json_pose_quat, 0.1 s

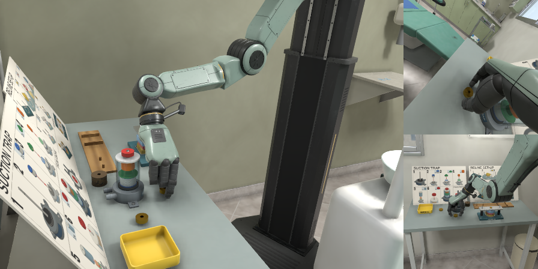R 658 -40 842, 0 0 -100, 46 89 0, 25, tips 20 26 148, 19 87 150, 8 52 90, -13 48 80. Base. Camera 1211 528 1325, -71 -59 -38, -65 75 7
{"arm": {"position": [0.658, -0.040, 0.842], "rotation": [0.000, -0.237, -0.972, 0.001], "gripper": 0.025, "thumb": [0.020, 0.026, 0.148], "index": [0.019, 0.087, 0.150], "middle": [0.008, 0.052, 0.090], "ring": [-0.013, 0.048, 0.080]}, "base": [0.000, 0.000, 0.000]}

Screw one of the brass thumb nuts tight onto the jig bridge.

{"arm": {"position": [0.658, -0.040, 0.840], "gripper": 0.024, "thumb": [0.020, 0.025, 0.148], "index": [0.019, 0.086, 0.150]}}
